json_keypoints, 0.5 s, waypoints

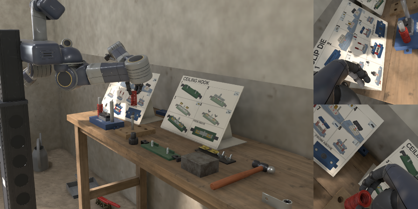R 431 -121 208, 0 0 -100, 98 21 0, 24, tips 15 27 124, 24 66 125, 6 66 125, -10 42 56, -22 42 51. L 402 420 201, 0 1 -100, -64 77 1, 46, tips 15 -16 124, 24 -77 125, 6 -77 125, -10 -40 66, -21 -39 60. Base. Camera -437 -1570 526, 56 80 -22, 82 -57 0
{"right": {"points": [431.8, -120.6, 327.6, 409.7, -125.7, 207.7, 452.9, -116.2, 207.4], "thumb": [15.0, 26.8, 124.0], "index": [23.7, 65.8, 125.4], "middle": [6.4, 66.3, 124.7], "ring": [-10.4, 42.1, 56.2], "little": [-22.0, 41.8, 51.2]}, "left": {"points": [402.6, 419.7, 321.1, 381.0, 445.7, 201.3, 423.6, 394.9, 200.9], "thumb": [15.2, -15.9, 124.4], "index": [24.1, -77.3, 125.3], "middle": [6.3, -77.2, 125.1], "ring": [-9.8, -40.0, 65.7], "little": [-21.4, -39.3, 59.8]}, "base": [0.0, 0.0, 0.000]}

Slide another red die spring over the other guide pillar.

{"right": {"points": [382.1, 22.3, 335.9, 367.1, 17.1, 216.0, 395.1, 27.3, 215.8], "thumb": [16.4, 42.0, 119.9], "index": [23.0, 58.3, 123.6], "middle": [6.2, 59.9, 122.6], "ring": [-10.6, 42.3, 55.8], "little": [-21.6, 41.7, 51.2]}, "left": {"points": [402.4, 420.5, 320.8, 380.9, 446.5, 200.9, 423.4, 395.7, 200.6], "thumb": [15.3, -15.9, 124.4], "middle": [6.2, -76.8, 125.0], "ring": [-9.9, -40.1, 65.4], "little": [-21.2, -39.3, 59.8]}, "base": [-0.2, -0.1, 0.000]}
